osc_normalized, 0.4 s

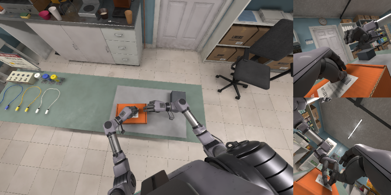R 366 -93 174, 34 79 -50, 16 48 86, 28, tips 15 25 124, 22 69 125, 5 68 126, -11 40 66, -27 37 59. L 405 -23 106, 5 -69 -73, -46 63 -63, 3, tips 16 -39 124, 21 -56 125, 5 -57 125, -11 -40 66, -27 -38 59. Base. Camera 211 -23 869, 33 -15 -93, -41 -91 0

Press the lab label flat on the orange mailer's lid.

[0.000, -0.002, 0.004, 0.000, 0.000, 0.000, 0.42, 0.000, 0.000, 0.000, 0.000, 0.000, 0.000, 0.000, 0.000, 0.000, 0.000, 0.000, 0.000, 0.000, 0.000, 0.000, 0.001, -0.001, -0.013, 0.000, 0.000, 0.000, 0.80, -0.011, 0.033, 0.003, 0.000, 0.000, 0.000, 0.000, 0.000, 0.000, 0.000, 0.000, 0.000, 0.000, 0.000, 0.000, 0.000, 0.000, 0.000]
